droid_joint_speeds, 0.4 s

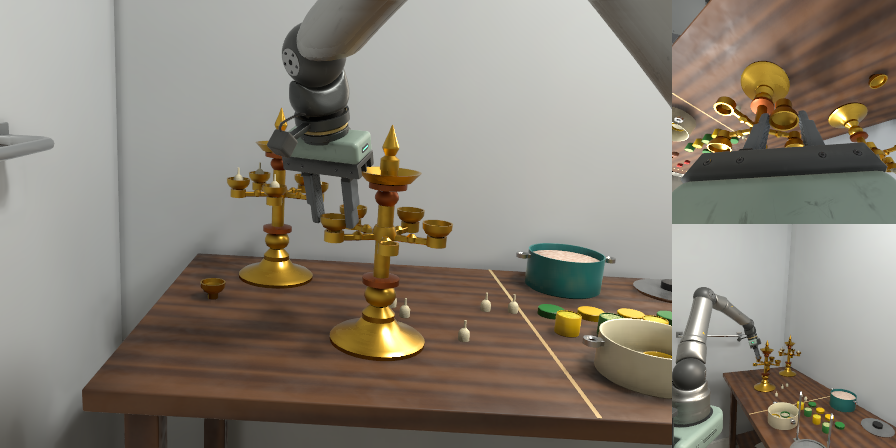R joints -34 36 -41 92 5 53 68, 611 -18 192, 11 -32 -94, 94 33 0, 41. Torso joints 480. Base. Camera -4 566 376, 71 -67 -23, -68 -73 5

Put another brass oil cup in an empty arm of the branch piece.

[0.00, 0.01, 0.00, 0.00, 0.00, -0.01, 0.00, 0.51, 0.000, 0.000, 0.000, 0.000]
